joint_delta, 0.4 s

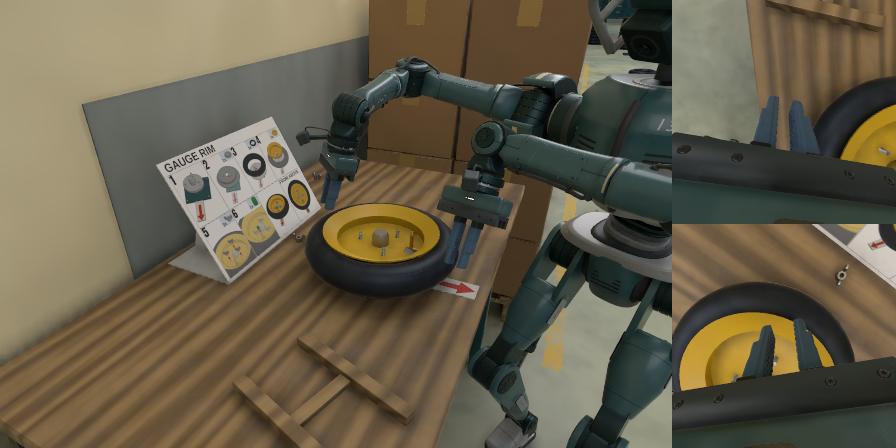R joints 120 68 -121 97 -91 77 -135, 498 -421 161, 24 -10 -97, -31 -95 2, 23. L joints 94 -3 -89 89 -113 99 -82, 461 -82 164, 45 11 -89, 15 -99 -5, 14. Torso joints 345. Base. Camera 994 313 584, -51 -72 -48, -81 59 -2

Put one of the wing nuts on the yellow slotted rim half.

R445472479276583510452504 L501500501500501501500500 T499 B500500500
